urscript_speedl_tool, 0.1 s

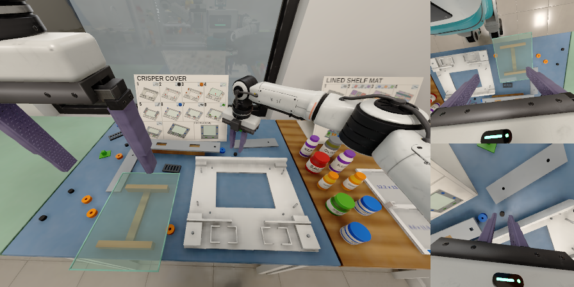R 91 447 425, 0 100 0, 81 0 -58, 31. L -175 186 143, 0 100 0, -100 0 2, 128. Base. Camera 498, 0 71 71, 100 0 0

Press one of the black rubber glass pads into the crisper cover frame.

speedl(in_tool([0.001, -0.004, 0.087, 0.00, 0.00, 0.00]), a=5) # right
rq_move(193) # right
speedl(in_tool([0.000, 0.000, 0.000, 0.00, 0.00, 0.00]), a=5) # left
rq_move(0) # left
set_base([0.000, 0.000, 0.00])
